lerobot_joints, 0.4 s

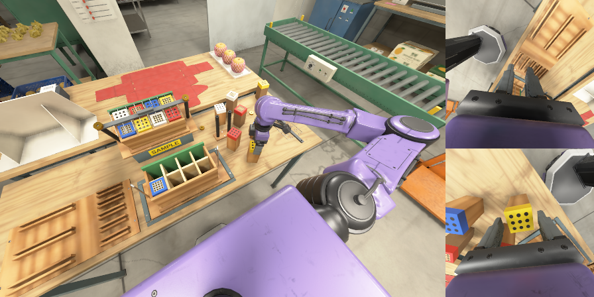R joints 105 94 66 130 -66 -100 13, 363 -360 117, 0 0 -100, -81 58 0, 72. L joints 131 99 83 131 3 -164 42, 310 383 323, 0 0 -100, 94 35 0, 26. Torso joints 769. Base. Head -31 57. Camera 111 -36 664, 47 -28 -83, -51 -86 0
{"right_j1.pos": 104.7, "right_j2.pos": 94.1, "right_j3.pos": 65.9, "right_j4.pos": 130.3, "right_j5.pos": -65.8, "right_j6.pos": -100.3, "right_j7.pos": 13.4, "right_grip.pos": 76, "left_j1.pos": 130.6, "left_j2.pos": 98.5, "left_j3.pos": 82.8, "left_j4.pos": 130.7, "left_j5.pos": 3.3, "left_j6.pos": -164.4, "left_j7.pos": 42.2, "left_grip.pos": 28, "t1.pos": 769.1, "forward.pos": 0.0, "left.pos": 0.0, "turn_left.pos": 0.0, "pan.pos": -30.7, "tilt.pos": 56.5}

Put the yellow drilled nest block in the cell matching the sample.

{"right_j1.pos": 105.1, "right_j2.pos": 94.2, "right_j3.pos": 66.4, "right_j4.pos": 130.5, "right_j5.pos": -64.9, "right_j6.pos": -101.2, "right_j7.pos": 13.3, "right_grip.pos": 50, "left_j1.pos": 130.6, "left_j2.pos": 98.5, "left_j3.pos": 82.8, "left_j4.pos": 130.7, "left_j5.pos": 3.3, "left_j6.pos": -164.4, "left_j7.pos": 42.2, "left_grip.pos": 28, "t1.pos": 769.1, "forward.pos": 0.0, "left.pos": 0.0, "turn_left.pos": 0.0, "pan.pos": -30.7, "tilt.pos": 56.5}
